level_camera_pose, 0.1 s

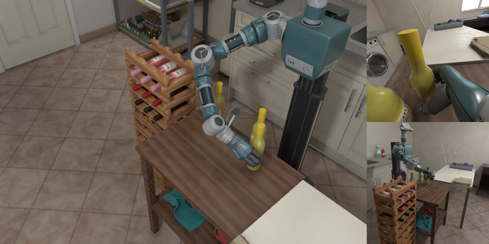R 293 1057 983, 64 71 30, 43 -1 -90, 73, tips 15 2 125, 21 91 125, 4 91 125, -13 92 122, -28 93 108. Base. Camera 1146, -1 67 74, 100 1 0
R573764496564571530543499410073t500500500i500500500m500500500r500500500l500500500 B500500500

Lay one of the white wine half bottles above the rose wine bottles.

R573764496564571530543499410055t502514500i500485500m500487500r500485500
